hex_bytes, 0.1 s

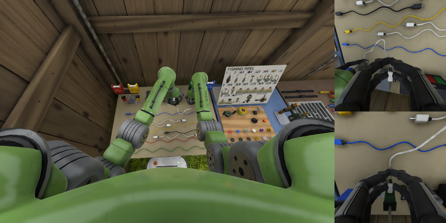R 189 758 465, 0 100 1, -100 0 -10, 0, tips 19 -4 146, 18 5 146, -18 11 145, -18 -11 145. L 48 662 404, 21 98 1, -98 21 -4, 0, tips 18 3 146, 18 -6 146, -18 -10 145, -18 12 145. Base. Camera 815, 0 89 45, 100 0 0

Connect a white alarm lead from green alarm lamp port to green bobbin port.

7DC7FC800800800800FFF800800800800800800800800800800800800800800800800800800FFF800800800800800800800800800800800800800800800
